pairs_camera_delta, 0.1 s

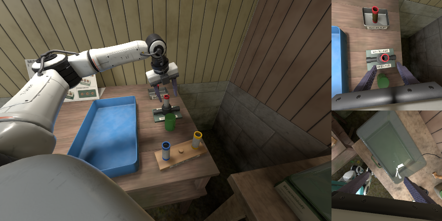R 466 167 12, 0 79 62, 82 36 -45, 128. L 11 -74 593, 17 56 81, 93 -36 5, 74. Base. Head 35 38. Camera 1322, 0 -79 -62

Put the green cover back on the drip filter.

L: position x=+2 y=+14 z=-7 rotation rx=-6.5 ry=-12.0 rz=-13.9 | base forward=+0 left=+0 turn_left=+0.0
